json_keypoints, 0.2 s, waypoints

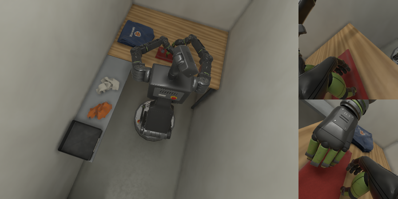R 607 -61 64, -1 0 -100, 21 98 0, 48, tips 15 15 124, 21 78 126, 4 78 126, -13 79 121, -28 81 109. L 497 -10 61, 0 1 -100, 6 100 1, 48, tips 15 -16 125, 21 -78 126, 4 -78 125, -13 -79 122, -28 -81 109. Base. Camera -518 124 1412, 36 -1 -93, 18 -98 7
{"right": {"points": [607.7, -60.4, 183.5, 599.9, -93.7, 63.6, 614.1, -27.6, 63.4], "thumb": [14.6, 15.5, 124.4], "index": [21.3, 78.1, 125.7], "middle": [3.9, 77.9, 125.7], "ring": [-12.9, 79.1, 121.3], "little": [-27.8, 80.5, 109.3]}, "left": {"points": [496.9, -11.1, 181.3, 499.1, 23.5, 61.5, 495.2, -43.9, 61.0], "thumb": [15.1, -15.5, 124.6], "index": [20.8, -77.8, 125.9], "middle": [4.1, -78.3, 125.4], "ring": [-12.7, -79.0, 121.8], "little": [-27.7, -81.0, 109.2]}, "base": [0.0, 0.0, 0.000]}

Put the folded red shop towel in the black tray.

{"right": {"points": [608.8, -55.8, 173.4, 601.3, -88.6, 53.4, 614.7, -22.2, 53.5], "thumb": [14.7, 15.4, 124.8], "index": [21.3, 78.2, 125.7], "middle": [3.9, 78.0, 125.7], "ring": [-12.8, 79.2, 121.3], "little": [-27.7, 80.7, 109.3]}, "left": {"points": [495.4, -19.1, 171.7, 498.1, 15.7, 52.0, 493.0, -52.1, 51.5], "thumb": [15.2, -15.3, 124.6], "index": [20.7, -77.9, 125.9], "middle": [4.2, -78.7, 125.3], "ring": [-12.6, -78.5, 121.8], "little": [-27.5, -80.6, 109.0]}}
